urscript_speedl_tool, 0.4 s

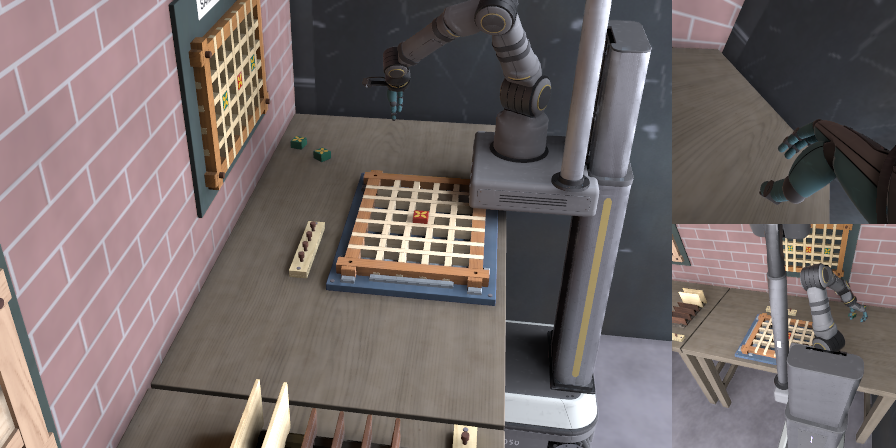R 143 933 2028, 0 100 0, 19 0 98, 43, tips 12 12 104, 17 67 105, 3 67 105. Base. Camera 1072, -1 54 84, 100 2 0

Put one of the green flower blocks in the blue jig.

speedl(in_tool([0.073, 0.017, 0.026, 0.00, 0.00, -0.33]), a=5)
rq_move(117)
set_thumb([0.000, 0.000, 0.000])
set_index([0.000, 0.000, 0.000])
set_middle([0.000, 0.000, 0.000])
set_base([0.000, 0.000, 0.000])
